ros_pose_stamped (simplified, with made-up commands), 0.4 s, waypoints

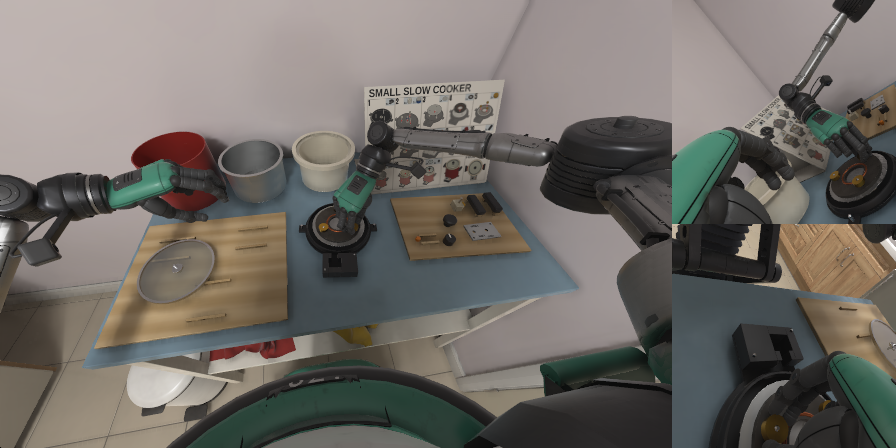R 452 -120 52, 0 0 -100, -65 76 0, 19, tips 15 30 125, 24 65 126, 6 65 126, -10 40 66, -22 39 59. L 426 175 198, 20 -55 -81, -27 77 -58, 46, tips 15 -16 125, 24 -77 125, 6 -77 125, -10 -40 66, -21 -39 60. Base. Head -9 48. Camera 102 -12 513, 61 -10 -79, -16 -99 1
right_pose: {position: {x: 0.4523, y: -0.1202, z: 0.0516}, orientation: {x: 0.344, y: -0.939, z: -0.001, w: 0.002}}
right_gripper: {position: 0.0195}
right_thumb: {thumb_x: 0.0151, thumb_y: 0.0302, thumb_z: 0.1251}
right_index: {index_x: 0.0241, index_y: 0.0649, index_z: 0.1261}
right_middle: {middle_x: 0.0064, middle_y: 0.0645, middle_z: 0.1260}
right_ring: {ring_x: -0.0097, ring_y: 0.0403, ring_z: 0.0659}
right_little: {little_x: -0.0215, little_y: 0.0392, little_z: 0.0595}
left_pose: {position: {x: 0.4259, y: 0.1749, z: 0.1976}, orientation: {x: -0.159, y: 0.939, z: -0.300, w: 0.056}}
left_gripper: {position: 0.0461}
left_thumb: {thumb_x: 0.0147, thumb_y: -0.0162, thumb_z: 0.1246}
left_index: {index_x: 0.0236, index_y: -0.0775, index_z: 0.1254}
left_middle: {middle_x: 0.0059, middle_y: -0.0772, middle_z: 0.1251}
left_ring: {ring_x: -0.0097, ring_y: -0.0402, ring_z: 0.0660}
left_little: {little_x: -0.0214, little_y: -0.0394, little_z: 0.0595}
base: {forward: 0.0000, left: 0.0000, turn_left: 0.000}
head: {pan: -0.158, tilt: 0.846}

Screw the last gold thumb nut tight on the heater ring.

right_pose: {position: {x: 0.4525, y: -0.1214, z: 0.0510}, orientation: {x: 0.215, y: -0.977, z: 0.001, w: -0.002}}
right_gripper: {position: 0.0023}
right_thumb: {thumb_x: 0.0160, thumb_y: 0.0419, thumb_z: 0.1216}
right_index: {index_x: 0.0231, index_y: 0.0573, index_z: 0.1238}
right_middle: {middle_x: 0.0065, middle_y: 0.0584, middle_z: 0.1234}
right_ring: {ring_x: -0.0097, ring_y: 0.0403, ring_z: 0.0629}
right_little: {little_x: -0.0205, little_y: 0.0392, little_z: 0.0565}
left_pose: {position: {x: 0.4262, y: 0.1748, z: 0.1975}, orientation: {x: -0.160, y: 0.939, z: -0.300, w: 0.055}}
left_thumb: {thumb_x: 0.0150, thumb_y: -0.0160, thumb_z: 0.1246}
left_index: {index_x: 0.0236, index_y: -0.0767, index_z: 0.1254}
left_middle: {middle_x: 0.0059, middle_y: -0.0764, middle_z: 0.1251}
left_ring: {ring_x: -0.0097, ring_y: -0.0402, ring_z: 0.0657}
left_little: {little_x: -0.0212, little_y: -0.0395, little_z: 0.0596}
base: {forward: 0.0000, left: -0.0001, turn_left: 0.000}
